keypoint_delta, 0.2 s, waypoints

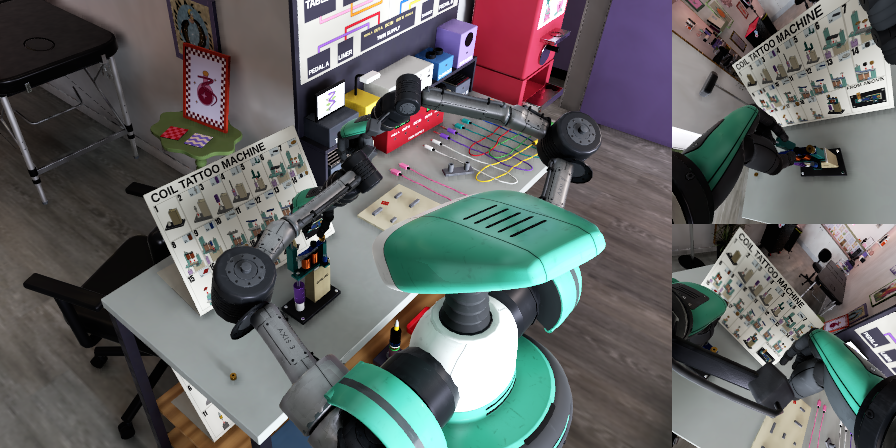R 40 752 1079, 0 100 0, -85 0 53, 10, tips 15 29 124, 15 65 126, 6 43 74, -10 40 66, -21 39 60. L -51 837 968, -3 100 2, 93 4 -36, 9, tips 15 -30 125, 15 -64 125, 7 -44 74, -10 -40 66, -22 -39 60. Base. Camera 1950, 0 65 76, 100 0 0

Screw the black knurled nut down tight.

R499500499501501500501501499t500500500i501500500m500500501r500500500l500500500 L500505501495500500504501497t499500500i499500500m500500500r500500500l500501499 B500501500
